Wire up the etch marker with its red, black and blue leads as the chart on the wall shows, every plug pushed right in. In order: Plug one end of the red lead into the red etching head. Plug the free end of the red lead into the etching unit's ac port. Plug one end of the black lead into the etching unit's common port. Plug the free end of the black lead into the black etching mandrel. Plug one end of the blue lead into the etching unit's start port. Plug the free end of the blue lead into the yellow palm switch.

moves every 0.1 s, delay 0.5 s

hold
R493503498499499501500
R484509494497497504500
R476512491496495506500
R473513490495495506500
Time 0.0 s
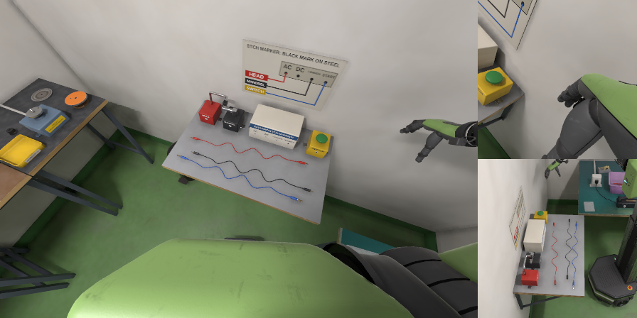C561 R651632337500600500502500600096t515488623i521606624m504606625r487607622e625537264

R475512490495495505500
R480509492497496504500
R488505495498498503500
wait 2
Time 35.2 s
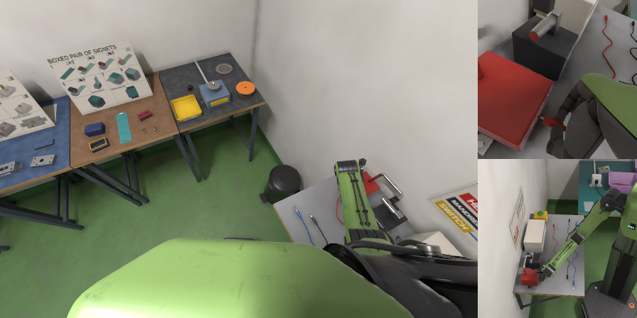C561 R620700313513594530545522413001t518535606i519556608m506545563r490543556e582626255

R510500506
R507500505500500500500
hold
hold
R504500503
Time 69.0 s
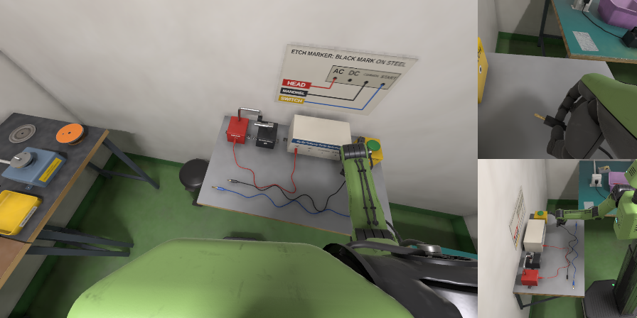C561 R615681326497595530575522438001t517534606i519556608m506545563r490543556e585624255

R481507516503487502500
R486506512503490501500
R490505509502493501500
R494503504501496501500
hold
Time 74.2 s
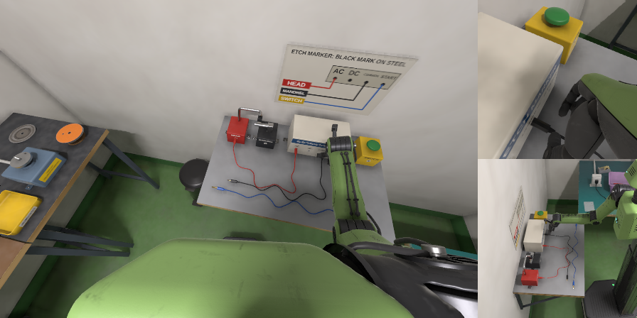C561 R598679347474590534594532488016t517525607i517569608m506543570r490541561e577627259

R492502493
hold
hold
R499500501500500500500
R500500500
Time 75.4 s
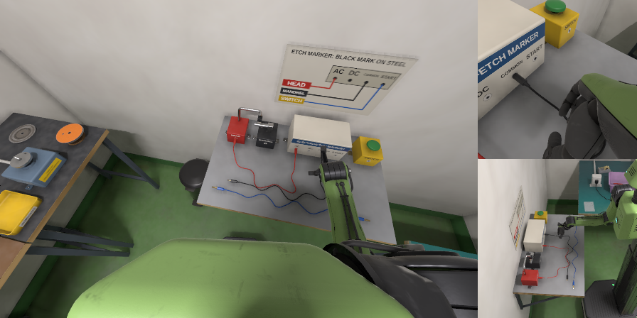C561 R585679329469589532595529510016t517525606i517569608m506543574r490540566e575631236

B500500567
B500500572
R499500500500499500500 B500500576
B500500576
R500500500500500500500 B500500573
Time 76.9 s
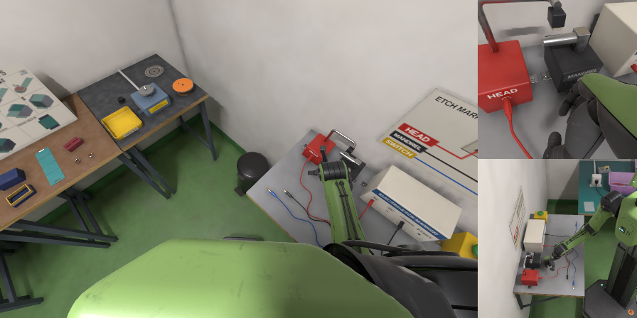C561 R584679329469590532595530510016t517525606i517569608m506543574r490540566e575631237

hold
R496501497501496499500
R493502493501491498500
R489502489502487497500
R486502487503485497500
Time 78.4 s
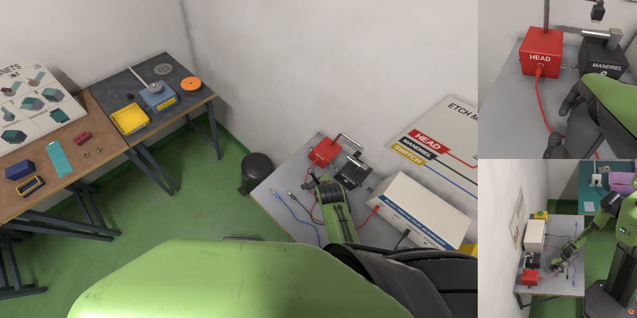C561 R575681318466591525585518550016t517525606i517569608m506543574r490540566e574630219

R489504491502491497500
R492503493501494498500
R495502497501497499500
R498501499
hold
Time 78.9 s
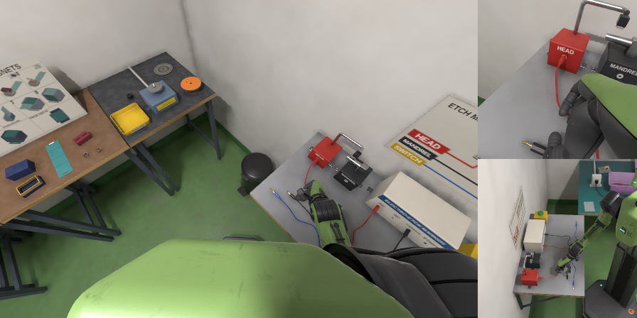C561 R566684310468593520567507574016t517525606i517569608m506543574r490540566e570628208

hold
R498512500499500500500
R497522500499499500500
R497520500
R498512501
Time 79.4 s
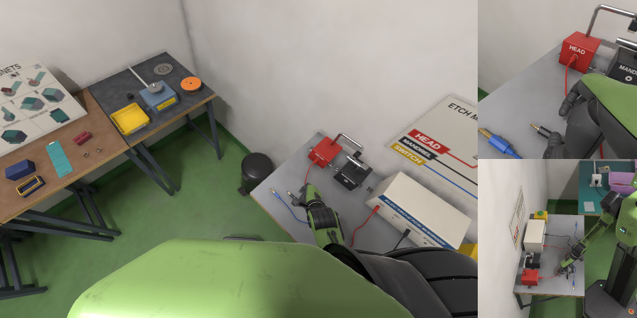C561 R563685307470593520560503580016t517525606i517569608m506543574r490540566e568627205

R499507501500500500500
R500504500
R500502500
hold
hold
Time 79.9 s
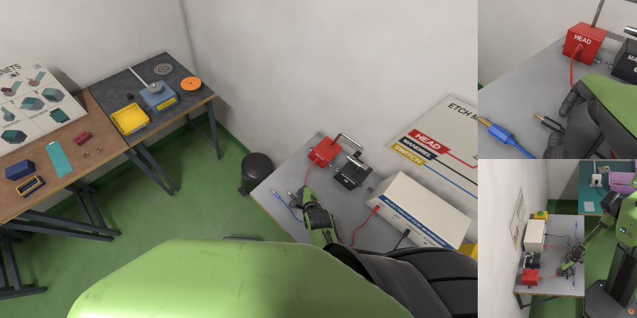C561 R562693307469593518559504581016t517525606i517569608m506543574r490540566e565628206

Rt500504500i500496500
Rt500505500i500495500
hold
Ri501495500
Ri501495500
Rt500501500i501495500
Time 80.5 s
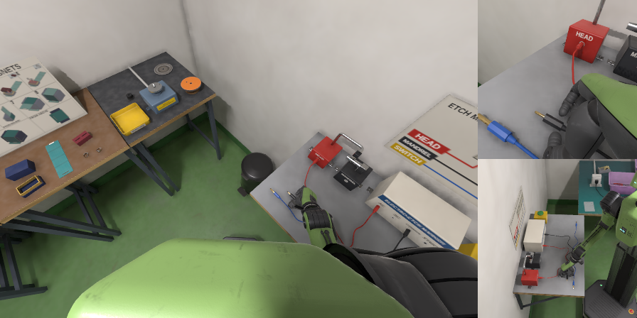C561 R562694307469593518559504581016t517525606i517569608m506543574r490540566e564629207

Rt500502500i500495500
Rt500503500i500495500
Rt500504500i500495500
Rt500500499i500499499
Rt501504497i501496497m500500498r500500498
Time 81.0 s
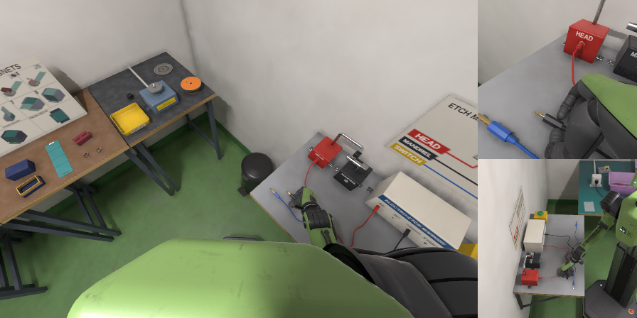C561 R562694307469593518559504581007t517530606i518561608m507543574r490540566e564629207

Rt501507496i501493495m500500497r500500497
Rt501509496i502492495m500500497
Rt501508497i502491496m500500497r500500497
Rm500500497r500500497
Rt501508497m500500497
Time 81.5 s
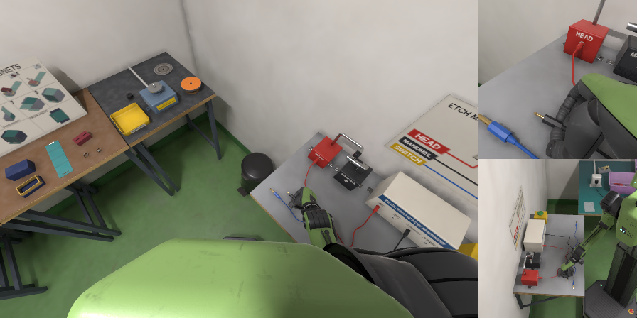C561 R562694307469593518559504581003t517532606i518557608m507543574r490540566e564629207

Ri501491495m500500497r500500497
hold
Rm500500497r500501497
hold
Rm500500497r500501498
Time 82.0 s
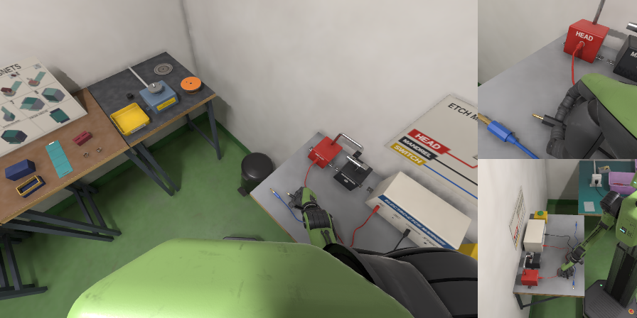C561 R562694307469593518559504581001t518534606i520556608m507544569r490541561e564629207

R500498500
R500496500
R500493500m500501499r500501499
R499489500
R499483500
R500479501
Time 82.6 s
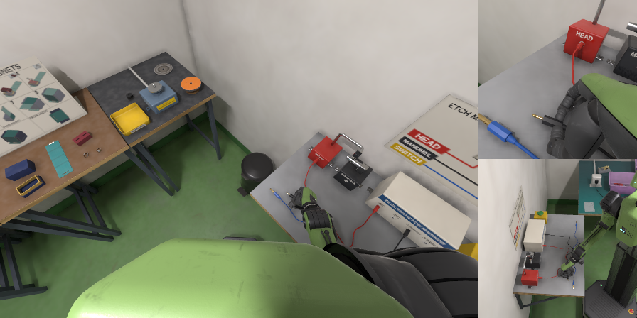C561 R562694307469593518559504581001t517534606i520556608m507544565r490542557e564629207

R500481501
R500487500500500500500
R500494500
R500498500
hold
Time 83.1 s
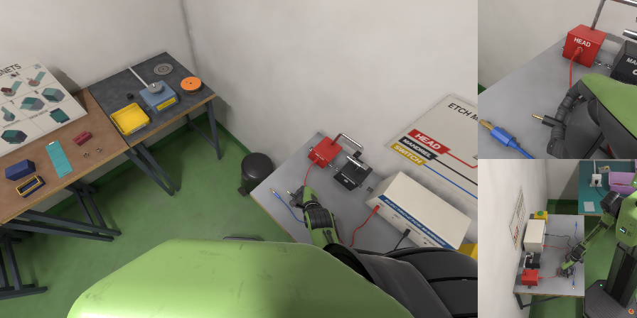C561 R562689307469593518559504580001t517534606i520556608m507545563r490543556e565628206

hold
R505499501499504502500
R512499502498509504500
R517499503497513505500
R521499504497516506500
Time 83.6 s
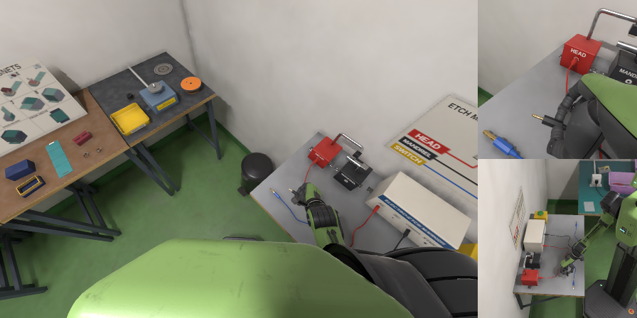C561 R562683307470594519560503580001t517534606i520556608m507545563r490543556e567627205

R522498504497518506500
R521498504497518505500
R521499503497518505500
R521499503497518504500
R520499502497518504500
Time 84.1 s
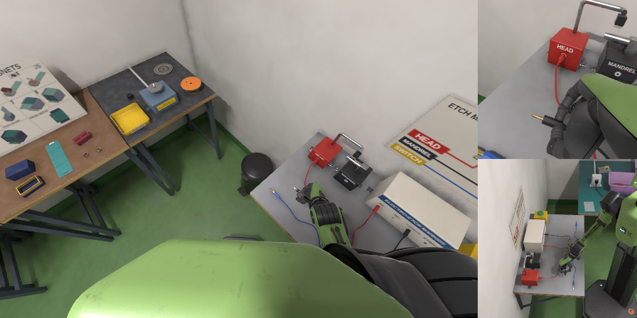C561 R567683308467592520570510570001t517534606i520556608m507545563r490543556e571627207

R519499502498518504500
R518500502498518503500
R517499502498518503500t503508497
R517499502498519503500
R517500501498519502500
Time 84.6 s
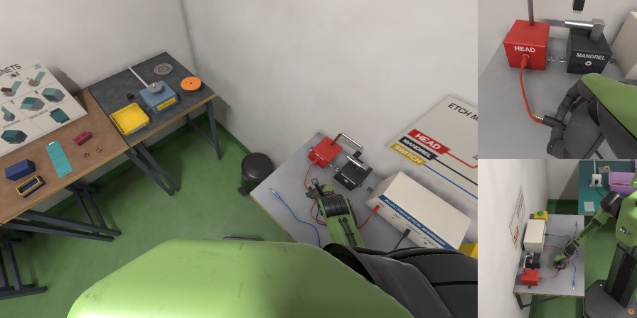C561 R578682310466590527588520542001t517534606i520556608m507545563r490543556e578626212

R516500501498518502500
R515500500498518502500
R514500500498519502500
R514500501498519501500
R513501501498518501500
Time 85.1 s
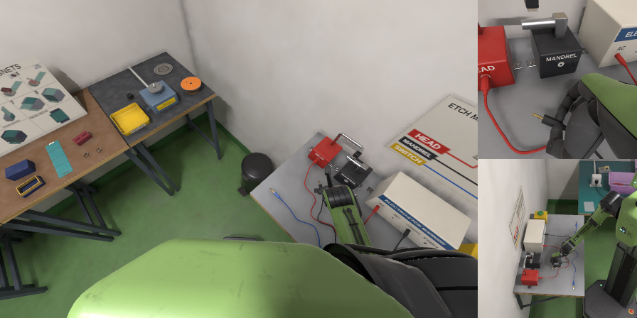C561 R588682311472589535596527508001t518534606i520556608m507545563r490543556e581627218

R512501500498518501500
R512502500498519501500
R512502501498519500500
R511502501498519500500
R509503501498518500500
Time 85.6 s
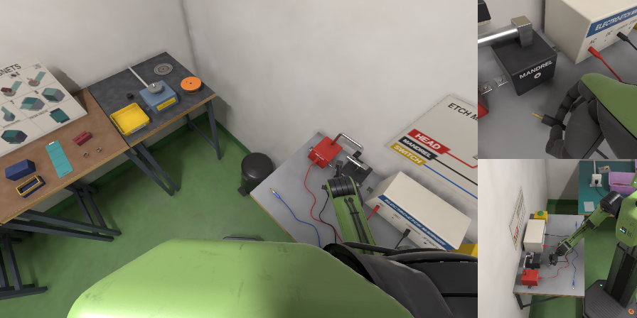C561 R596682312482590540592530474001t519534606i520556608m507545563r490543556e582627225

R508504501499516500500
R507504501499514500500
R505503500499511500500
R503502500499507500500
R502501500
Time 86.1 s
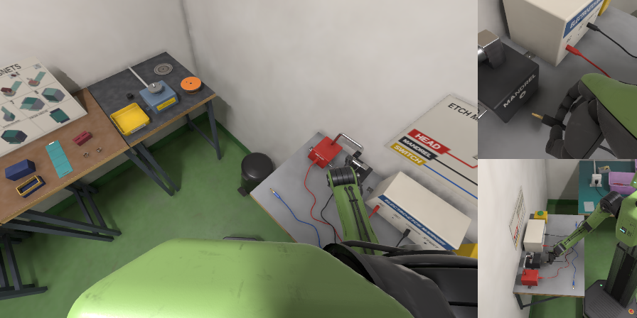C561 R602684313495591541576530443001t519534606i520556608m507545563r490543556e582628234

R501500500500501500500
hold
R500500500
R501500500
R505499504499497499500
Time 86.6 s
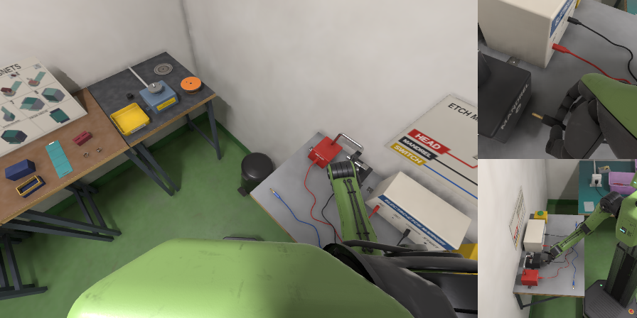C561 R605686313503592540563529428001t519534606i520556608m507545563r490543556e581629240

R509497507499495499500
R508498507499497499500
R506499506
R505500505
R505500505
hold
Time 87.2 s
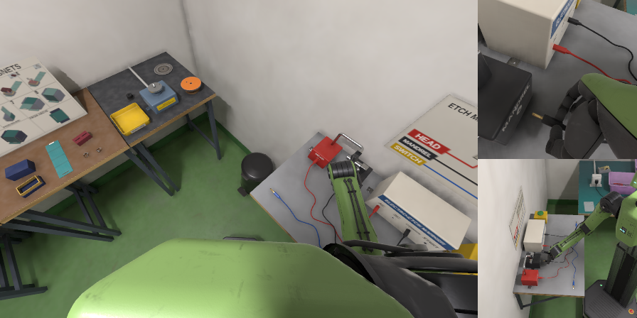C561 R606686314503592539564528429001t519534606i520556608m507545563r490543556e581628241

R501499501
hold
hold
R502500502t502510496i501489493
R503500503t503516492i503484489
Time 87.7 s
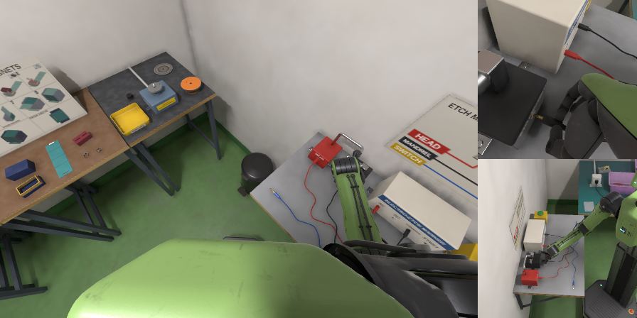C561 R610685317503592538566527430001t519534606i520556608m507545563r490543556e583627244

R504500504t503517491i503483488
R504500505499500500500t503518490i503482487
R505500505i504482488
R505499506
R506499507
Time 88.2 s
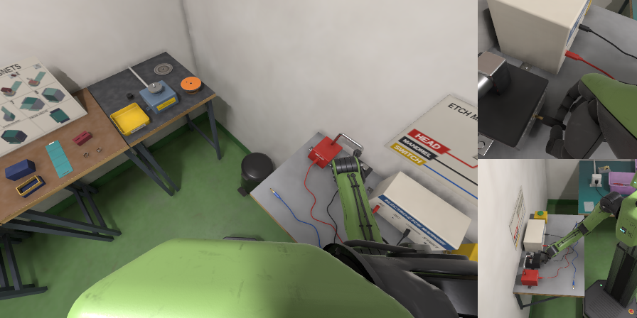C561 R610685317503592538566527430001t518534606i520556608m507545563r490543556e583627245

R507499508
R508499509
R508499509
R507499507
R506499507t504518490
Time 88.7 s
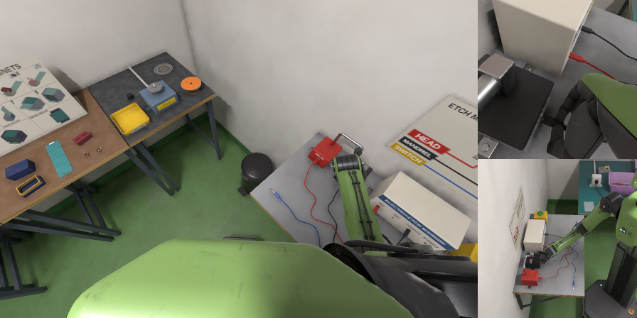C561 R612685319503593537566526430000t517535606i519556608m507545563r490543556e583627247

hold
hold
R503500504
R500500501
R498501498
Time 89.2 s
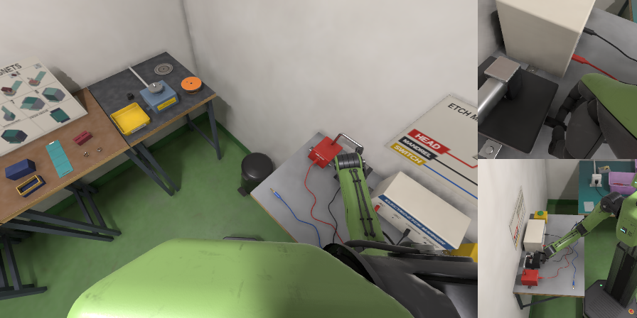C561 R614685320504593537566526430000t516535606i519556608m507545563r490543556e584627249

R496501496
R496501496
hold
R497500497
R497500497500500500500
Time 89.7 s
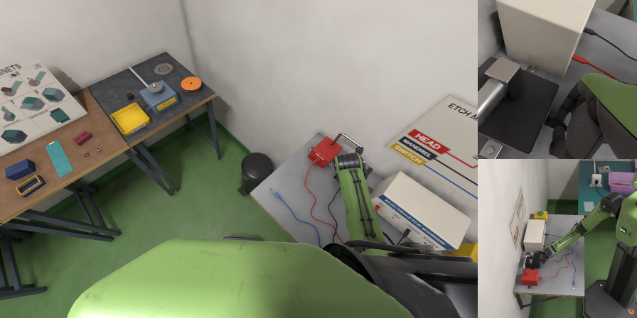C561 R613685320504593538566526430000t515535606i519556609m507545563r490543556e584627248

hold
Rt502514492i503486491
R499500498t501505498i501495498
R500500499t500499500i500501500
Rt500498500i500502500
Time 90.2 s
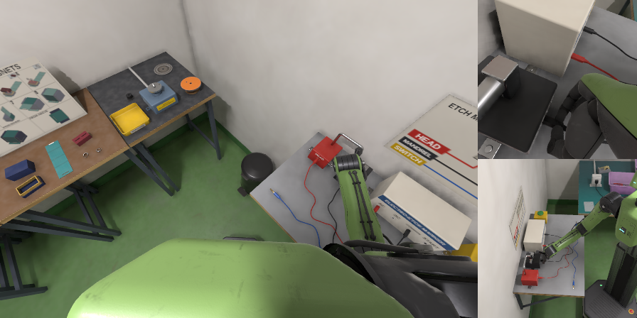C561 R612685319503592538567526430000t517535606i519555608m507545563r490543556e583627246

R500499499t500497500i500503500
R498494497t500496499i500504499
R496488493500500499500t499491499i498512499m500499505r500498504
R492483487500500498500t500493500i499510499m500500506r500499505
R488481484500498499500t500496501i499507500m500500506r500500506
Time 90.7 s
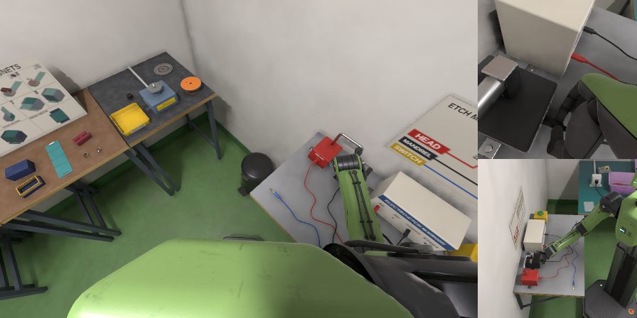C561 R612685319503592538567526430002t517534607i519556609m507545563r490543556e583627247

R484488492500492500500m500500506r500499506
R483497503501486502500t500501500m500499505r500499505
R482504509502482503500
R481506512503481503500
R480505509503482503500m500500501
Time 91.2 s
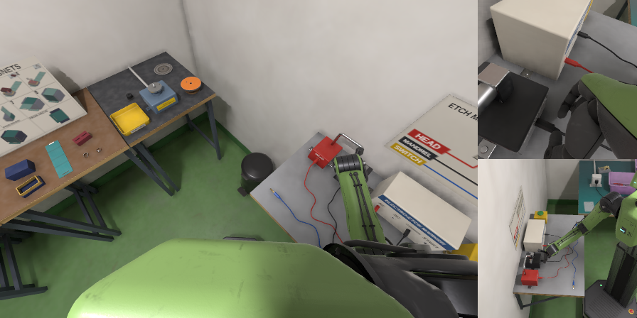C561 R610681316505592538567525430015t517525606i517567608m507544567r490541559e584627243

R478503507503482502500
R478503505503481502500
R478503504503481501500
R478503503504481501500
R478504501504482500500
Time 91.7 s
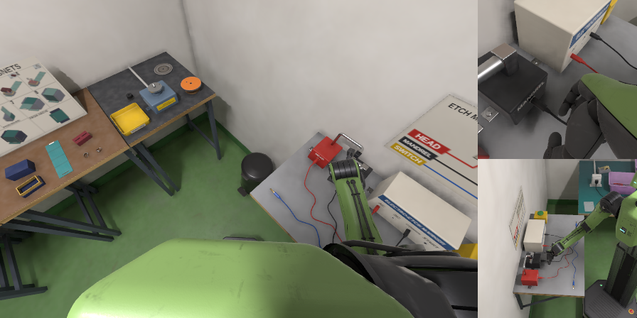C561 R601679317492591540582529450016t517525606i517569608m507543573r490541565e582628237

R479503498504482500500
R479502497504482499500
R479502496504482498500
R479501495503482498500
R479501495503482497500
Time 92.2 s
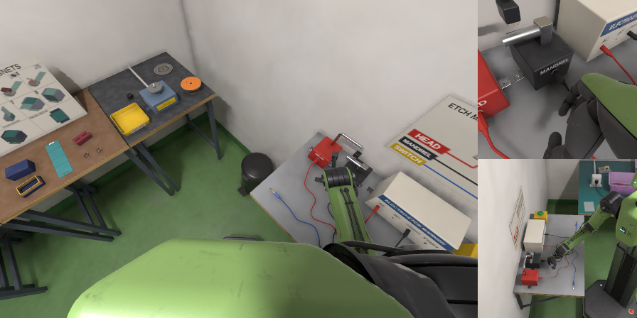C561 R589680319475589539593533483016t517525606i517569608m507543574r490541566e578630231

R478502495504482497500
R478502495504482497500
R479501495504482496500
R478500495504482496500
R477501495504482495500
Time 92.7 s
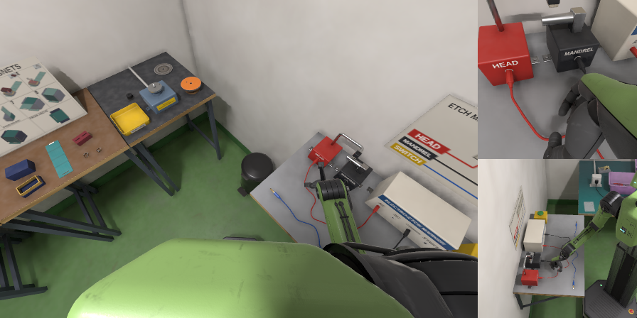C561 R578681317465587534593531517016t517525606i517569608m507543574r490541566e574630222

R476502494503482495500
R475502494503483495500
R473503493504483494500
R472504492504483494500
R475505492503485494500
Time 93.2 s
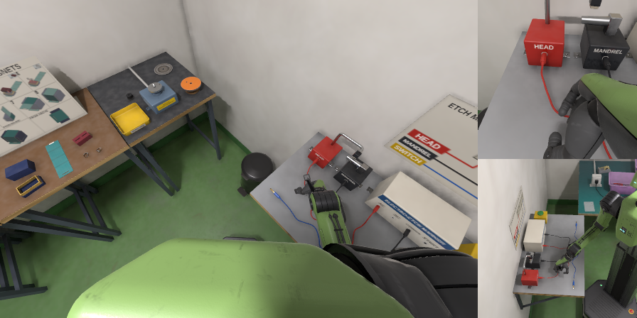C561 R567682314460587528584523550016t517525606i517569608m507543574r490541566e569630214

R479505494503488495500
R483506495502491496500
R488505496501493497500
R493502498
hold
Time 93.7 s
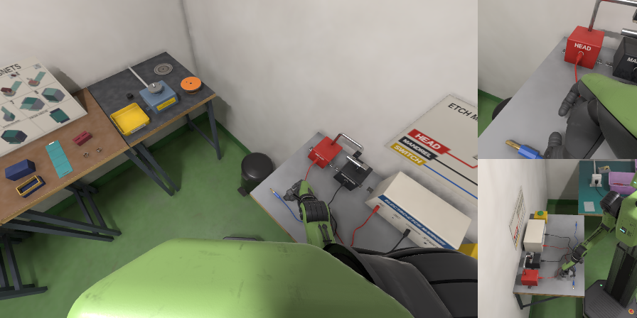C561 R554683310462590520565510576016t517525606i517569608m507543574r490541566e559630208

hold
hold
R498512502
R496522503
R496520503
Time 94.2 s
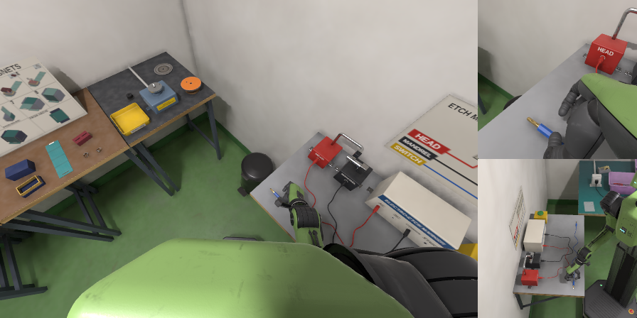C561 R547686308465592518553503585016t517525606i517569608m507543574r490541566e551630205

R498512502501500500500
R499507501
R499504500
R500502500500500500500
hold
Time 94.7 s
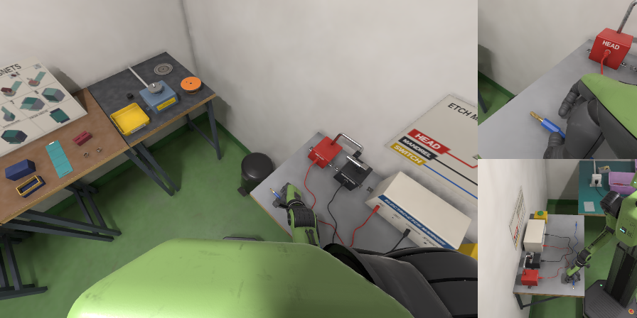C561 R545692309465592517552504585016t517525606i517569608m507543574r490541566e549631207

Ri499500500
hold
Rt501504500i500496500
Rt501505500i501495500
hold
R499501500i501495500
Ri500496500
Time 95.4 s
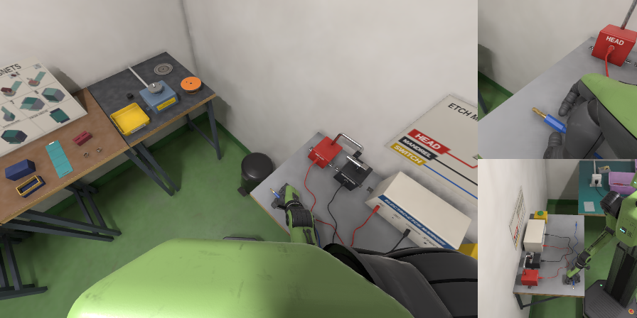C561 R545694309465592518552503585016t517525606i517568608m507543574r490541566e549631207

Rt500501500i500496500
Rt499502500i500496501
Rt499504500i500496501
Rt500504500i501496501
Rt500500499i500499500
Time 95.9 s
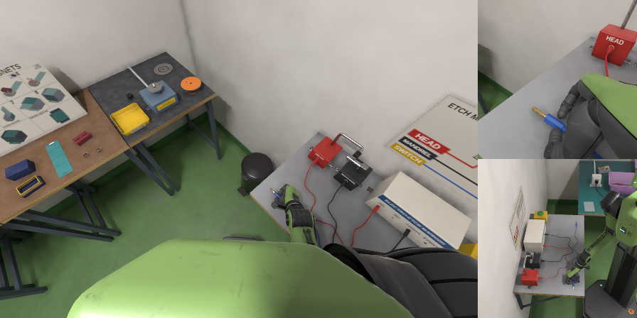C561 R545694309465592518552503585008t518530606i518563607m507543574r490541566e549631207

Rt501503498i501497498m500500499r500500499
Rt501506496i501494496m500500497r500500497
Rt501509496i501492495
Rt501506497i501494497m500500497r500500497
Rt501504499i501496499m500500497r500500497
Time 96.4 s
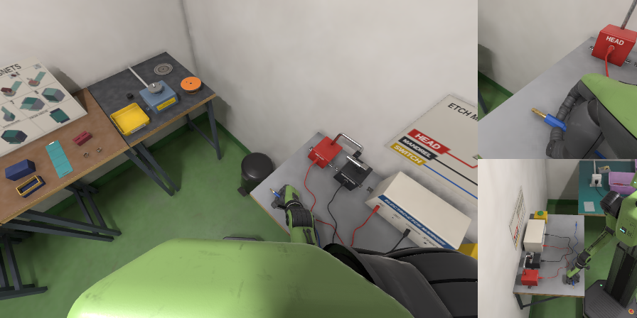C561 R545694309465592518552503585003t517533607i519558608m507543574r490541566e549631208

Rt501502500m500500497
Rm500500497r500500497
Rm500500497r500501497
Rt500503499m500500497
hold
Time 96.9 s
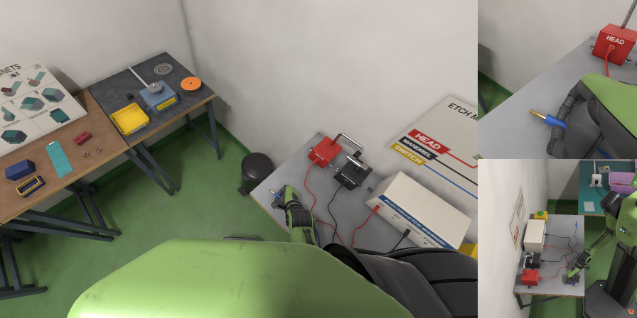C561 R545695309465592518552503585001t518534605i519557607m507543571r490541562e549631208

Rm500501498r500501499
R500499500
R500496501
R500493501
R500489500
R500483499
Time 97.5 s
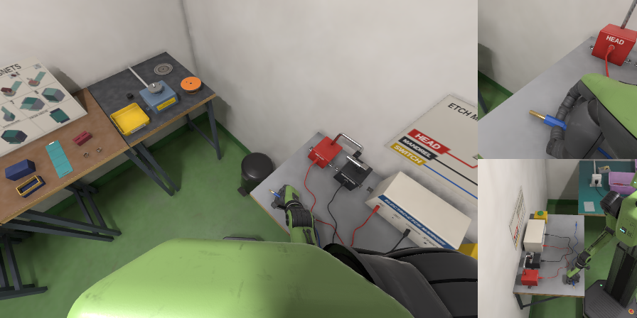C561 R545694309465592518552503585002t518534606i519557608m507543565r490542558e549631208

R500478499
R500481500
R499488500
R499494500
hold
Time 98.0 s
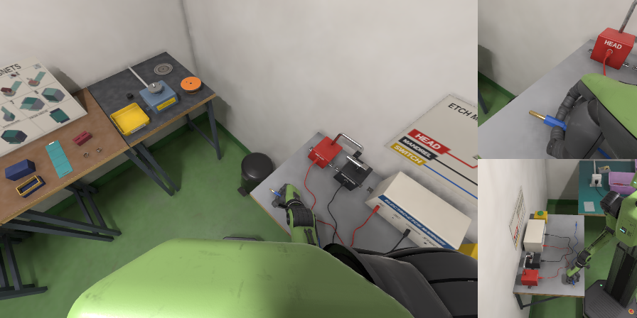C561 R545691309465592518552503585002t517534606i519557608m507544564r490542557e549631207

hold
hold
B500500498
B500500489
B500500476
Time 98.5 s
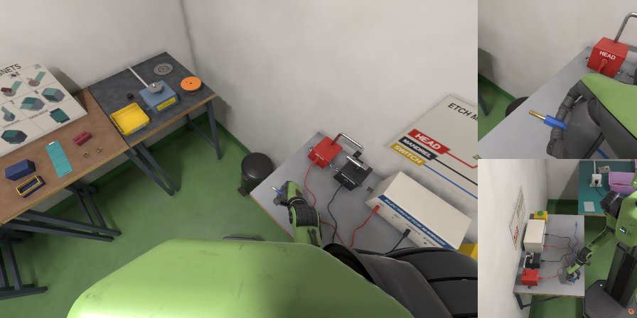C561 R545683309465592518552503585002t517534606i519557608m507544564r490542557e550630205

R501500500 B500500463
B500500452
B500500442
B500500434
B500500429
R500500499 B500500425
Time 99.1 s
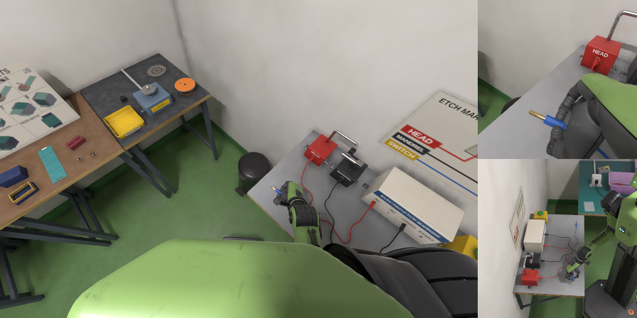C561 R545684309465592518552503585002t517534606i519557608m507544564r490542557e550630206

B500500423
B500500423
R501500500500500500500 B500500427
B500500432
B500500439
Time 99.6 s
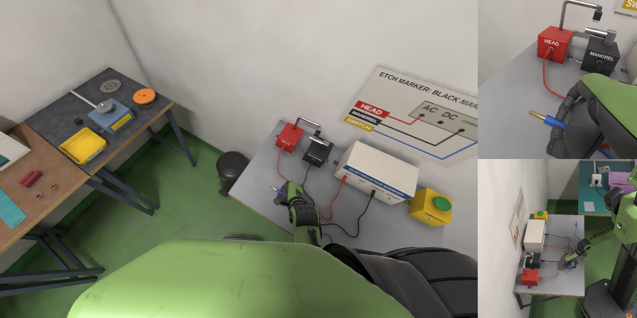C561 R545684309465592518552503585002t517534606i519557608m507544564r490542557e550630207

B500500447
Rt502503499i500496498m500500499 B500500457
R499500501 B500500469
B500500482
hold
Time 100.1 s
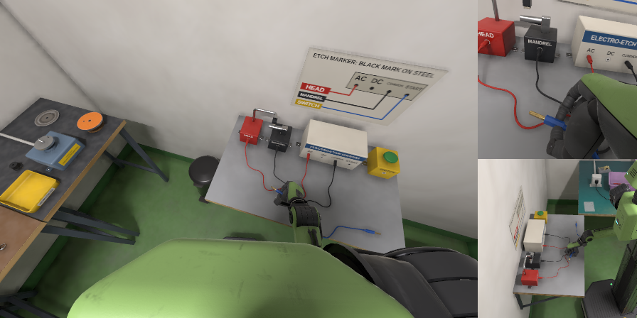C561 R545684309465592518552503585002t517534606i519557608m507544564r490542557e550630206

R499500500
hold
hold
hold
R511499506499504502500
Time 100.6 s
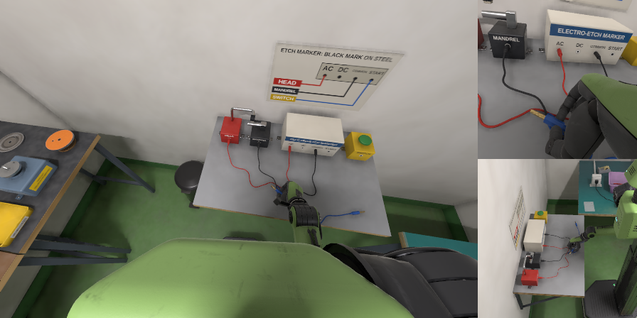C561 R545684309465592518552503585002t519534606i518557608m507544564r490542557e550630206

R523498513498509503500
R533497518498514505500
R538496520497517505500
R539496521497518505500
R539496522497519504500t500504498
R538496522498519503500
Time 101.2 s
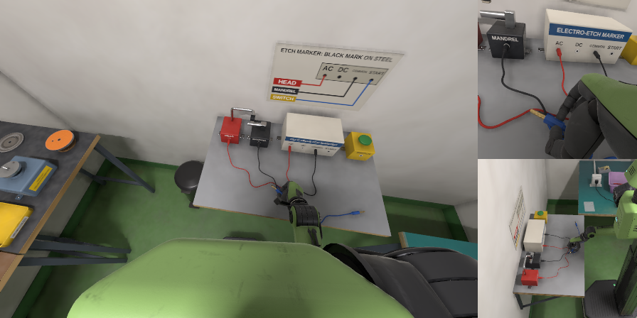C561 R548683311464591519556505583002t519534606i518557608m507544564r490542557e554631208

R538496521498519503500r500501499
R537498519497519503500t500503499
R536499518497519503500
R534500518498518502500
R534501518498518502500
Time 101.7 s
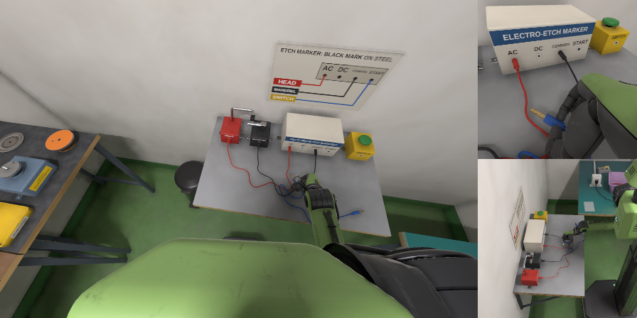C561 R565682321463589525576514563002t519534606i518557608m507544564r490542557e566632219

R535504518497519502500
R536505519497519502500t500504498
R531505518497516502500
R525505514498513502500t500505498i501495497
R519504510498510501500i501494497
